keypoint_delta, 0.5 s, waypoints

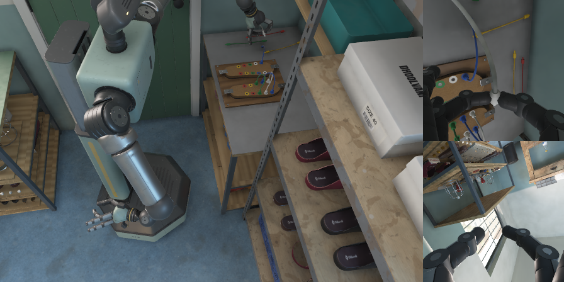R -444 1436 555, -97 7 22, -23 -30 -93, 22, tips 0 -21 145, 23 103 129, 0 19 147, -23 103 129. L 308 1108 1357, 53 85 8, 85 -53 1, 6, tips 0 14 129, 23 -76 146, 0 -10 131, -23 -77 146. Base. Camera 2089, 4 84 54, 100 -4 0

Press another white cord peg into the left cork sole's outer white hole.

R499500500501500500501500500t500500500i500500500m500500500r500500500 L553499462496503486506497489t500487490i500500500m500519487r500501500 B495482552
